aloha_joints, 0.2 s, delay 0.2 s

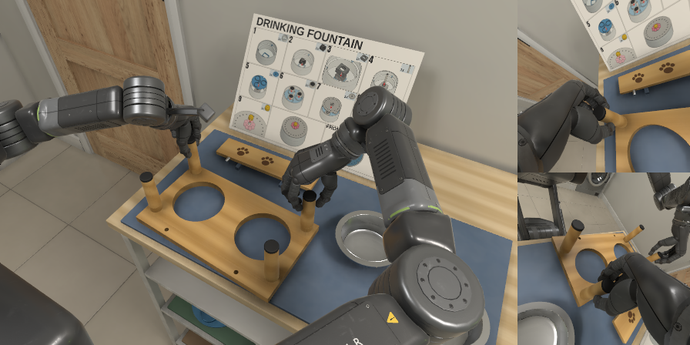R joints 86 32 -74 65 116 -97 -88, 522 -161 104, -1 1 -100, -56 83 1, 24, tips 15 27 124, 21 65 126, 4 65 125, -13 67 121, -28 68 109. L joints 75 33 -67 107 38 -101 79, 539 138 105, 1 -1 -100, -94 -33 -1, 24, tips 16 -27 124, 21 -66 125, 4 -65 125, -13 -65 122, -28 -68 109. Torso joints 238. Base. Camera 64 -334 681, 59 37 -71, 51 -86 -2
[1.303, 0.572, -1.162, 1.870, 0.663, -1.763, 1.379, 0.25, 0.016, -0.027, 0.124, 0.021, -0.066, 0.125, 0.004, -0.065, 0.125, -0.013, -0.065, 0.122, -0.028, -0.068, 0.109, 1.495, 0.554, -1.291, 1.127, 2.019, -1.684, -1.543, 0.25, 0.015, 0.027, 0.124, 0.021, 0.065, 0.126, 0.004, 0.065, 0.125, -0.013, 0.067, 0.121, -0.028, 0.068, 0.109, 0.238, 0.000, 0.000, 0.000]

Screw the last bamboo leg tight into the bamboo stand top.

[1.296, 0.641, -1.149, 1.892, 0.736, -1.599, 1.150, 0.16, 0.015, -0.035, 0.122, 0.020, -0.060, 0.124, 0.004, -0.061, 0.125, -0.013, -0.060, 0.122, -0.027, -0.062, 0.109, 1.466, 0.646, -1.270, 1.267, 1.987, -1.521, -1.300, 0.04, 0.017, 0.047, 0.118, 0.020, 0.053, 0.122, 0.004, 0.059, 0.123, -0.013, 0.059, 0.121, -0.028, 0.061, 0.109, 0.238, 0.000, 0.000, 0.000]
